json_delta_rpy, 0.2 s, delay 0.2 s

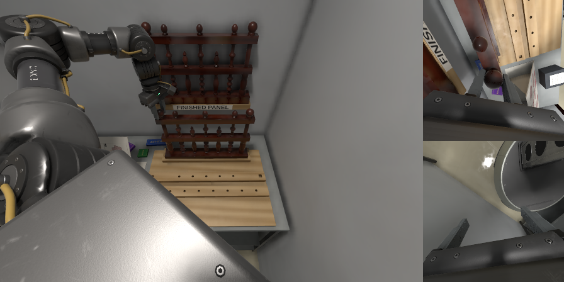R 9 -299 622, 1 2 -100, 1 100 2, 110. L 412 581 1117, 0 0 -100, -99 -13 0, 35. Base. Head 39 50. Camera 110 49 1609, 50 41 -77, 63 -78 0

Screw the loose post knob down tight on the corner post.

{"left": {"rotation": {"roll": -0.1, "pitch": 0.1, "yaw": -0.1}, "grip": 0.27}}
